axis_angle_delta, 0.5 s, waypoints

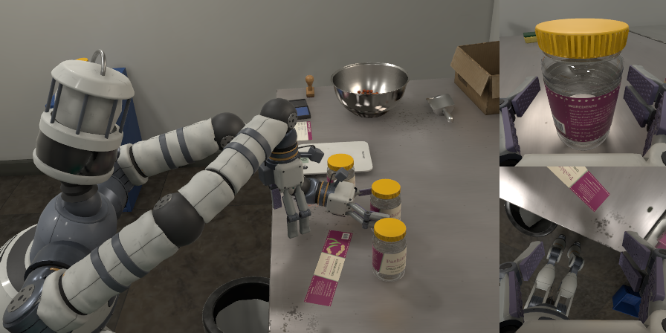R 463 57 219, 0 0 -100, 44 -90 0, 93. L 699 279 64, 96 -26 -14, -26 -97 0, 102. Camera 523 -905 948, -11 84 -53, 99 7 -10

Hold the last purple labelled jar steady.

right position: 0.0 0.0 0.0
left position: -4.7 0.1 10.6; rotation: -0.69 0.26 -0.67 0.5
